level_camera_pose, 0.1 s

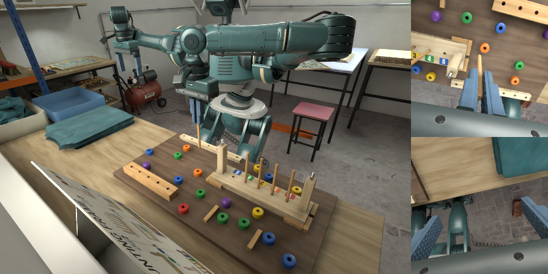R -330 248 968, 0 100 0, -79 0 61, 110. L -29 286 564, -1 100 0, -79 -1 61, 7. Base. Camera 530, -1 52 85, 100 3 0
R417562492500600500421500561110 L493571391499600500421499561007 B500500500

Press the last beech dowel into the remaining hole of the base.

L508568388500600500421500561000
